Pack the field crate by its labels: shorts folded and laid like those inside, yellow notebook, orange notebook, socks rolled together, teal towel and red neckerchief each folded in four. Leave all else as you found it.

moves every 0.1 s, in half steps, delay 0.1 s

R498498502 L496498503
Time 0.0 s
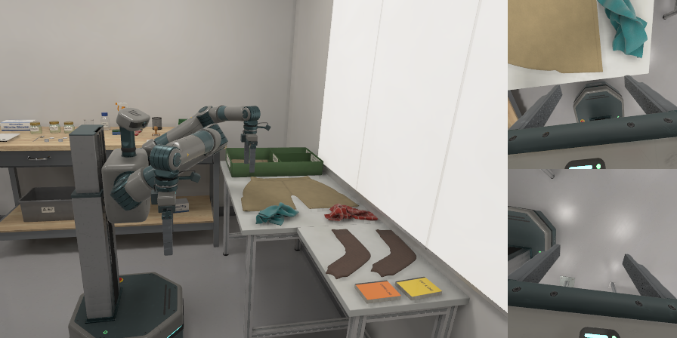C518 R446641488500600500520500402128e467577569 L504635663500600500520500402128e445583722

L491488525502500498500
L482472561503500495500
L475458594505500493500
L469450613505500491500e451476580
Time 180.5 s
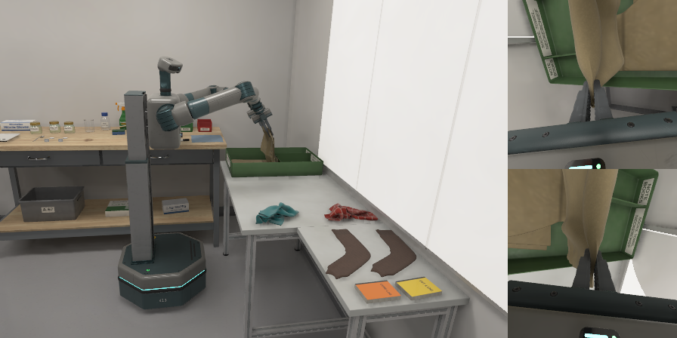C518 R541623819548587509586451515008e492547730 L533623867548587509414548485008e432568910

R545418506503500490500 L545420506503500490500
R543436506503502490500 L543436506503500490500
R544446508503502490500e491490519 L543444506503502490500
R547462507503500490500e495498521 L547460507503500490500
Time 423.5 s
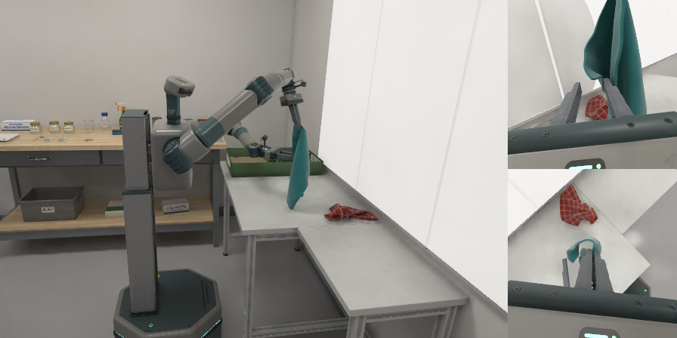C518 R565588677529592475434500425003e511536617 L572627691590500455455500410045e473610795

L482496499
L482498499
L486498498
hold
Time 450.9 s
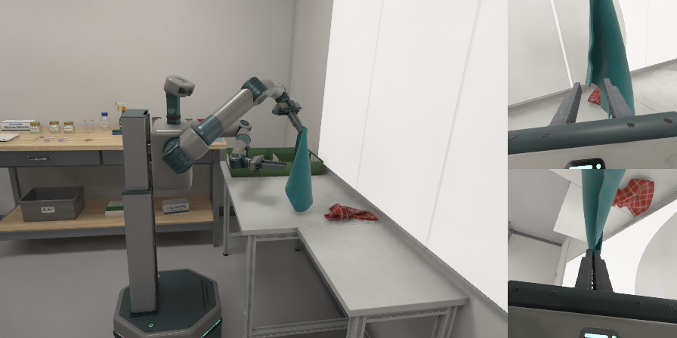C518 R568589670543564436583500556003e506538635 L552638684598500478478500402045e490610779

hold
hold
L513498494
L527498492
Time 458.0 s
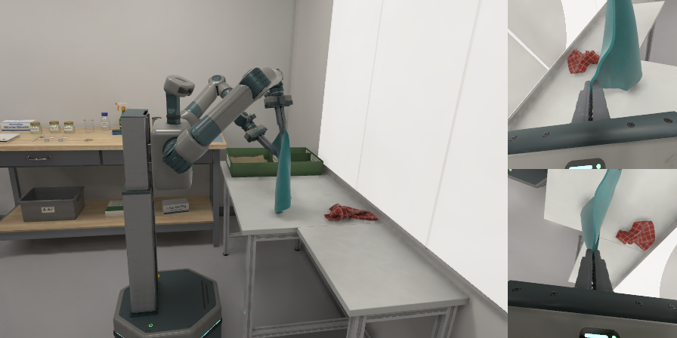C518 R543589659518594472592494540003e507527595 L537622695567558454433521428003e450543788

R479502493513504506500 L477480507512508510500e465422440
R481502495511504505500 L479484509512508510500e472448459
R479502495511504505500 L479484507510508511500e477468477
R479502493511504505500 L477482505510510511500e480478485
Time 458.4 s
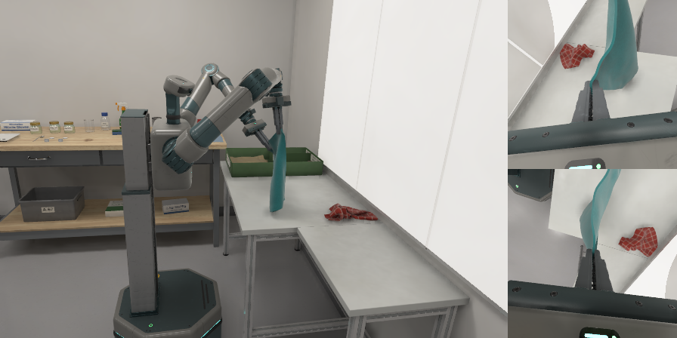C518 R539590657514597480593494537003e507528589 L533619697560566455428521434003e442529779

R479502491511504505500 L476482503510510511500e483488494
R479502491513504506500 L474484500512512510500e490510516
R475504491513506506500 L470482500512514512500e498538541
R471504492517506508500 L462476503516516516500e504558558
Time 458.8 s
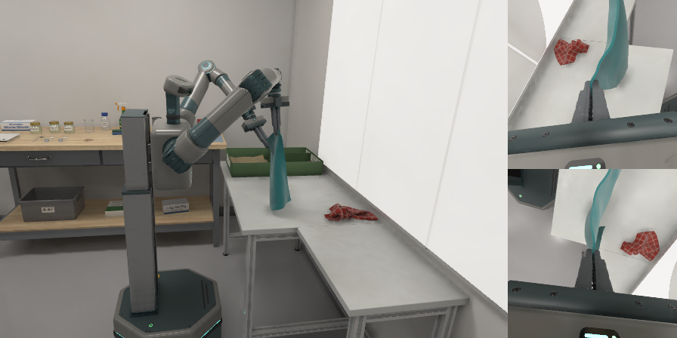C518 R536591656511599487594494535003e507529582 L529615698553573456423520440003e437528780

R463506493519508509500 L454470506517520520500e510562557
R458508492524508511500 L450464507519522522500e516554544
R456508490524508511500 L449462507521522523500e520542529
R456510490524508511500 L448462505521522523500e526530514
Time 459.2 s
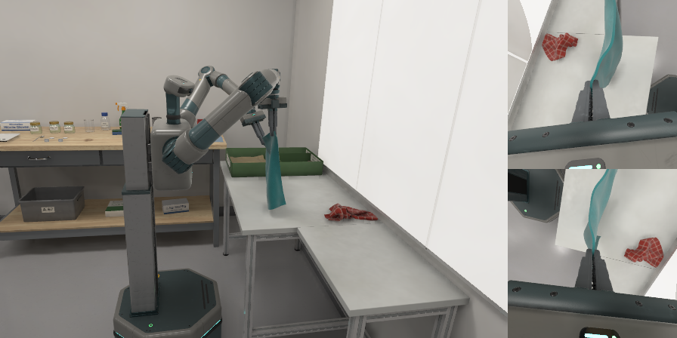C518 R531592656507600496595495531003e507530575 L523611700542581459416518449003e438534787

R456510490524508511500 L450462505521522523500e531518502
R456510492524508511500 L450462505521522523500
R457510494524508511500 L452462505521522523500
R455510496524508511500 L450462503523522523500
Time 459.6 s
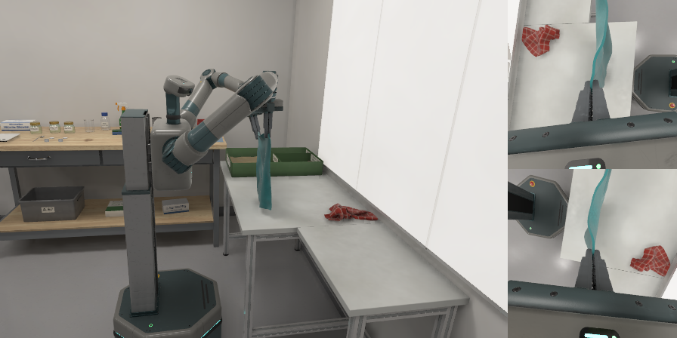C518 R523594654501599511597497525003e507534562 L514604701525591466408511463003e442537787

R455510496524508511500e498526444 L452462501523522523500
R455510498524506511500e496526444 L452462501523522523500
R459508498522506511500 L457466498519518522500
L472478500512512514500
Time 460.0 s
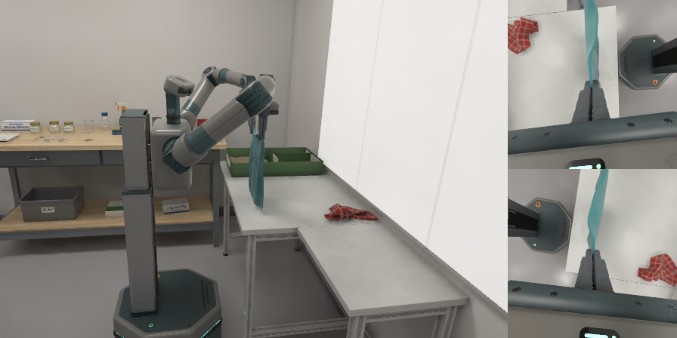C518 R517596654496597523598498522003e506537555 L507599702511596475403505474003e444533783

L486488500
R494500501
hold
R496498501
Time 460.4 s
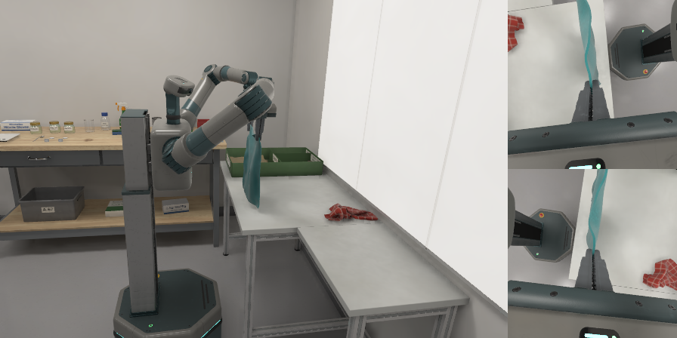C518 R514597654494595529598500520003e506539551 L504596702504598480402500479003e445531780

hold
hold
R498498500
R496498503
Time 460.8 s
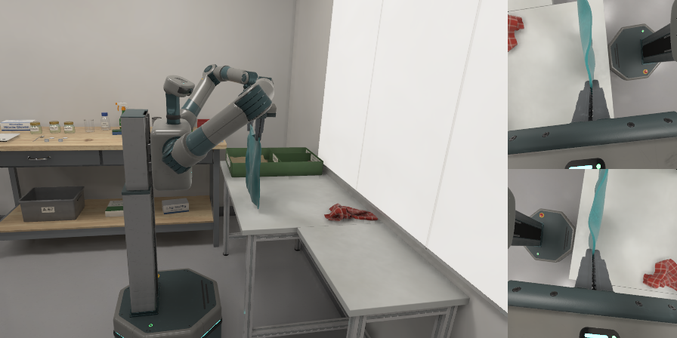C518 R514597654494595529598500520003e506539551 L504596702504598480402500479003e445531780

L496500503
hold
hold
L498498498
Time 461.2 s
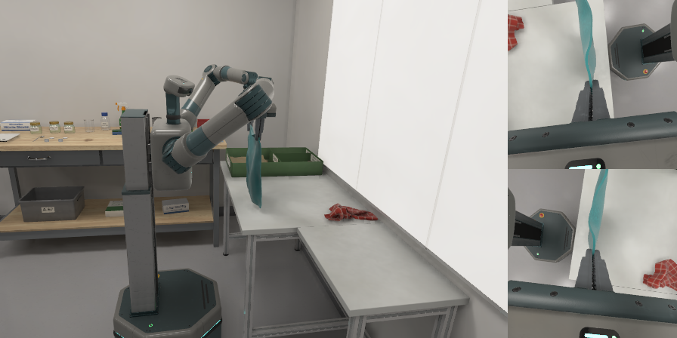C518 R513597654494595529598500520003e506539551 L504596702504598480402500479003e445531780

hold
hold
hold
hold
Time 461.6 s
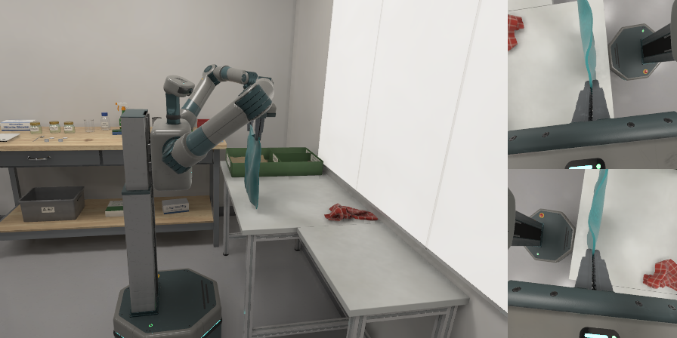C518 R513597654494595529598500520003e506539551 L504596702504598480402500479003e445531780

hold
hold
hold
hold
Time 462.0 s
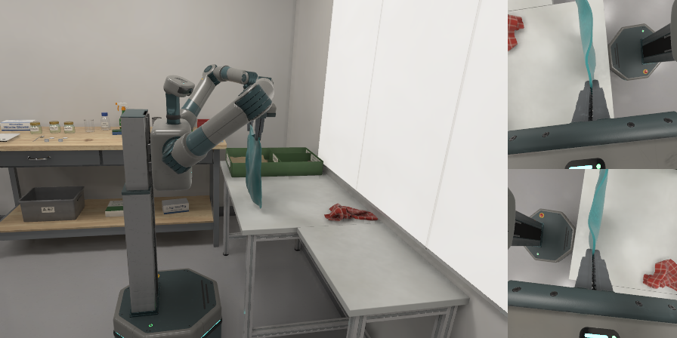C518 R513597655494595529598500520003e506539551 L504596702504598480402500479003e445531780

hold
hold
hold
hold
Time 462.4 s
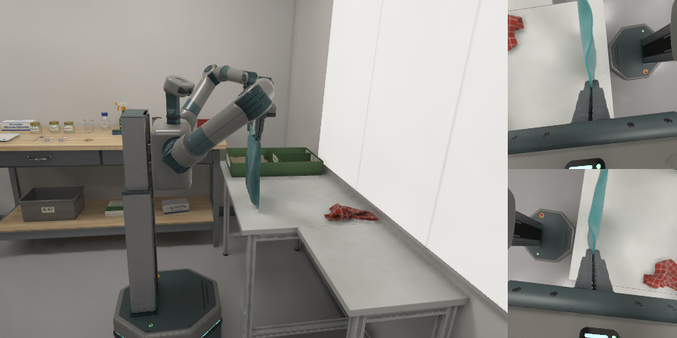C518 R513597655494595529598500520003e506539551 L504596702504598480402500479003e445531780

hold
hold
hold
hold
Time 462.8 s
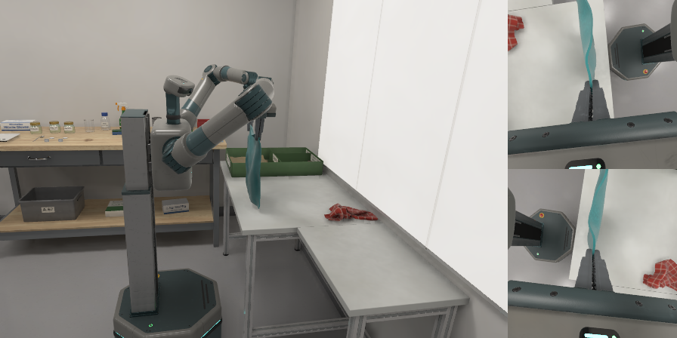C518 R513597655494595529598500520003e506539551 L504596702504598480402500479003e445531780

hold
hold
hold
hold
